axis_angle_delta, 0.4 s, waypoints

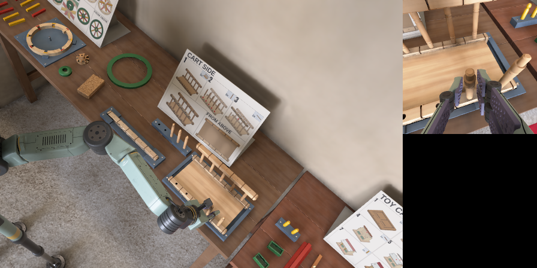R 562 -681 64, 65 -31 -70, -43 -90 0, 23. Base. Camera 128 -698 1213, 50 17 -85, 56 -81 17

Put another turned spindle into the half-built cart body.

position: -0.8 0.4 0.1; rotation: 0.99 -0.08 0.06 0.1; gripper: 2.2
base: 0.0 0.0 -0.1
